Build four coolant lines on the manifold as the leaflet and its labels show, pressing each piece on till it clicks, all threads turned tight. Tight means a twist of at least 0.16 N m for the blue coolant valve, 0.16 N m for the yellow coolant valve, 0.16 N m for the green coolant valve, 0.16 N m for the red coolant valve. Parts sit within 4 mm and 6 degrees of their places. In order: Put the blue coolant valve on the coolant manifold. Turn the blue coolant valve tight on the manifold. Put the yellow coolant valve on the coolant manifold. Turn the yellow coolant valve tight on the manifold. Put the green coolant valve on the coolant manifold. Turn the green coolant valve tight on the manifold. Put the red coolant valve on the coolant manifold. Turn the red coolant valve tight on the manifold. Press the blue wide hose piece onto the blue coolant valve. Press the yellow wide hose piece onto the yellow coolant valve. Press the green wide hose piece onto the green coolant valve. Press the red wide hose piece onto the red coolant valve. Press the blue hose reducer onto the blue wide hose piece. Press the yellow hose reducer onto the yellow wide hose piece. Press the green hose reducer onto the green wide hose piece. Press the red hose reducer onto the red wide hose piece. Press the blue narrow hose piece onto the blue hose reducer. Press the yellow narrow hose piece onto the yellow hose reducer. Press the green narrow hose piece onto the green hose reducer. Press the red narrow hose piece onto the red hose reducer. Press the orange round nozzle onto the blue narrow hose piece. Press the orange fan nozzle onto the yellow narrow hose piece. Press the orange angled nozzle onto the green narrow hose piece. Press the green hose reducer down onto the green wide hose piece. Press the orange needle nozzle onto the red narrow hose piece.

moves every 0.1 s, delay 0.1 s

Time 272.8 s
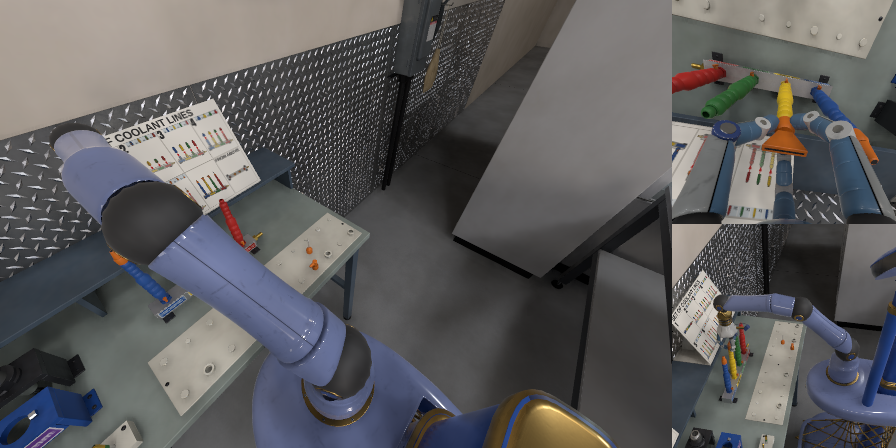C547 R390624350502600500415502447015t500485645i514508645m486508645e451556299

hold
R499511500499500499500
hold
hold
R499508500
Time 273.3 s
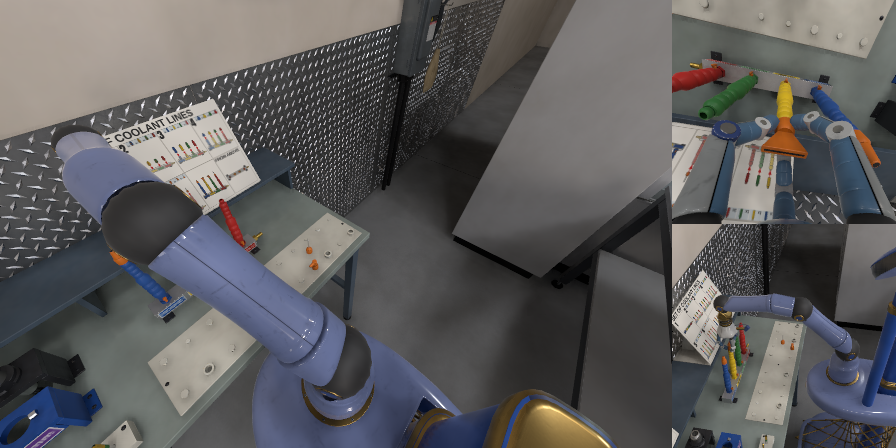C547 R390624350502600500415502447015t500485645i514508645m486508644e451556299

R499505500
R499504501
R499502501
R500502500
R500502500
